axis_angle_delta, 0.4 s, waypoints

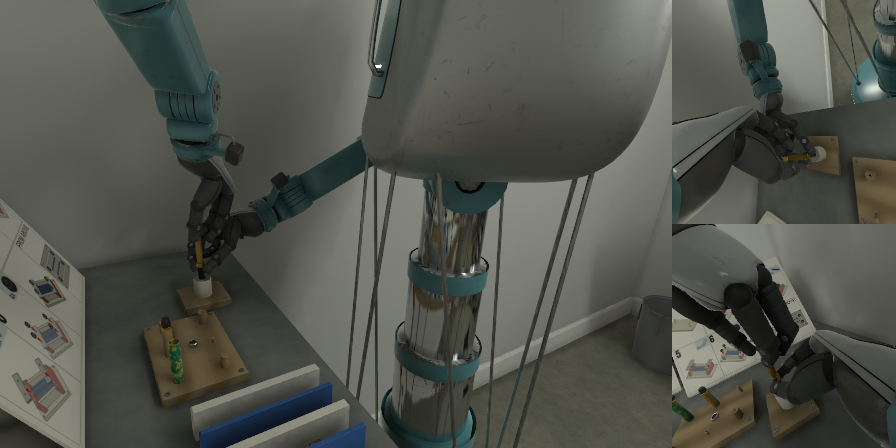R 398 31 861, 5 89 -46, 100 -6 0, 0, tips 15 36 124, 17 57 125, 7 45 62. L 394 35 919, 29 20 -94, 15 96 25, 17, tips 15 -31 124, 24 -63 125, 6 -63 125. Base. Camera 136 626 1157, 7 -94 -33, -100 -9 3

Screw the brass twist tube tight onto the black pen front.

right position: 0.1 0.0 0.0; rotation: 0.22 0.68 0.70 0.5; gripper: 0.0; thumb: 0.3 1.8 -0.7; index: 0.2 -1.6 -0.7; middle: 0.0 0.0 0.0
left position: 0.3 0.0 0.0; rotation: 0.01 0.00 1.00 47.5; gripper: 1.8; thumb: 0.0 0.0 0.0; index: 0.0 -0.1 0.0; middle: 0.0 0.0 0.0
base: -0.1 0.0 0.0
